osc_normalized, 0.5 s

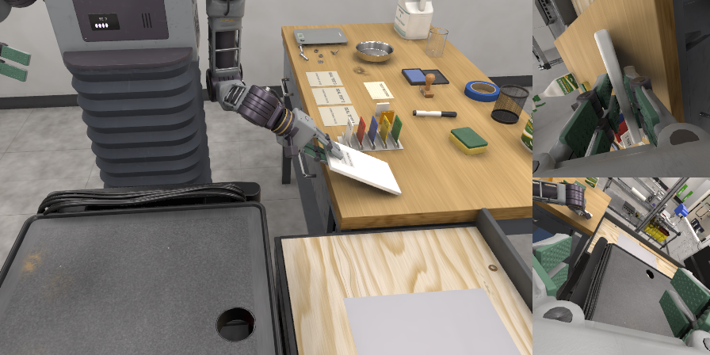R 494 -106 1330, 11 92 -37, 95 1 31, 112. L 326 491 1009, 0 78 -62, -1 -62 -78, 17. Camera 1203 258 1645, -78 6 -62, 8 100 0

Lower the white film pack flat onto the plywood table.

[0.000, -0.001, 0.000, 0.000, 0.000, 0.000, -1.00, 0.005, 0.120, 0.292, 0.090, -0.004, -0.003, 0.89]
